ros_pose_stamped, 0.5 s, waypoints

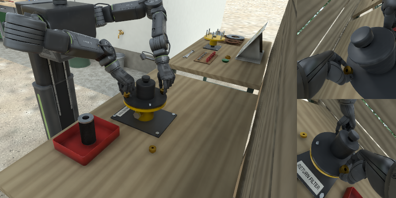R 450 -54 136, -1 1 -100, 98 18 -1, 11, tips 14 24 104, 13 58 105, 5 37 55, -8 33 50, -18 33 45. L 563 62 135, -1 2 -100, -79 61 2, 10, tips 13 -25 104, 12 -59 105, 5 -36 56, -8 -34 50, -18 -33 45. Base. Camera 906 -682 572, -42 75 -51, 86 51 4
right_pose: {position: {x: 0.4496, y: -0.0542, z: 0.1358}, orientation: {x: -0.638, y: -0.770, z: 0.001, w: 0.006}}
right_gripper: {position: 0.0110}
right_thumb: {thumb_x: 0.0137, thumb_y: 0.0237, thumb_z: 0.1040}
right_index: {index_x: 0.0128, index_y: 0.0578, index_z: 0.1049}
right_middle: {middle_x: 0.0053, middle_y: 0.0368, middle_z: 0.0546}
right_ring: {ring_x: -0.0080, ring_y: 0.0332, ring_z: 0.0502}
right_little: {little_x: -0.0176, little_y: 0.0329, little_z: 0.0451}
left_pose: {position: {x: 0.5625, y: 0.0624, z: 0.1347}, orientation: {x: 0.442, y: -0.897, z: -0.011, w: 0.003}}
left_gripper: {position: 0.0101}
left_thumb: {thumb_x: 0.0125, thumb_y: -0.0248, thumb_z: 0.1038}
left_index: {index_x: 0.0124, index_y: -0.0588, index_z: 0.1050}
left_middle: {middle_x: 0.0054, middle_y: -0.0361, middle_z: 0.0558}
left_ring: {ring_x: -0.0079, ring_y: -0.0335, ring_z: 0.0502}
left_little: {little_x: -0.0176, little_y: -0.0329, little_z: 0.0454}
base: {forward: 0.0000, left: 0.0000, turn_left: 0.000}

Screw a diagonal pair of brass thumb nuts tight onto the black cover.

right_pose: {position: {x: 0.4507, y: -0.0544, z: 0.1363}, orientation: {x: -0.944, y: -0.331, z: -0.001, w: 0.000}}
right_gripper: {position: 0.0000}
right_thumb: {thumb_x: 0.0136, thumb_y: 0.0372, thumb_z: 0.0995}
right_index: {index_x: 0.0149, index_y: 0.0418, index_z: 0.1010}
right_middle: {middle_x: 0.0053, middle_y: 0.0378, middle_z: 0.0530}
right_ring: {ring_x: -0.0080, ring_y: 0.0338, ring_z: 0.0485}
right_little: {little_x: -0.0175, little_y: 0.0338, little_z: 0.0437}
left_pose: {position: {x: 0.5645, y: 0.0630, z: 0.1355}, orientation: {x: -0.080, y: -0.997, z: -0.004, w: -0.001}}
left_gripper: {position: 0.0000}
left_thumb: {thumb_x: 0.0130, thumb_y: -0.0376, thumb_z: 0.0998}
left_index: {index_x: 0.0150, index_y: -0.0427, index_z: 0.1004}
left_middle: {middle_x: 0.0054, middle_y: -0.0367, middle_z: 0.0537}
left_ring: {ring_x: -0.0079, ring_y: -0.0345, ring_z: 0.0479}
left_little: {little_x: -0.0174, little_y: -0.0335, little_z: 0.0440}
